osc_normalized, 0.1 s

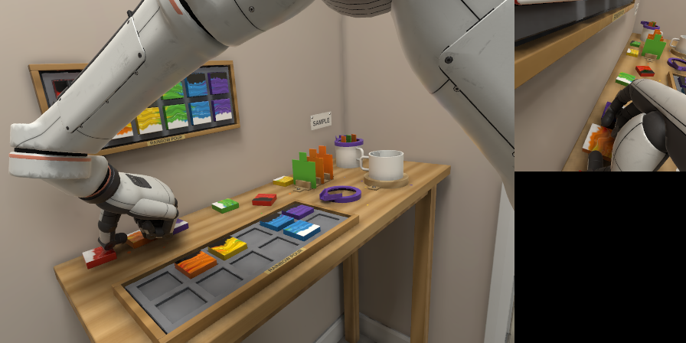R 684 307 10, 44 15 -88, 31 -95 0, 28, tips 23 32 156, 23 101 158, 9 62 105, -14 57 94, -30 55 84. Base. Camera 44 326 280, 87 -42 -26, -45 -89 -10

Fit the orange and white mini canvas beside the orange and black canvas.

[0.001, 0.000, -0.003, 0.000, 0.000, 0.000, 0.65, 0.000, 0.000, 0.000, 0.000, 0.000, 0.000, 0.000, 0.000, 0.000, 0.000, 0.000, 0.000, 0.000, 0.000, 0.000, 0.000, 0.000, 0.000]
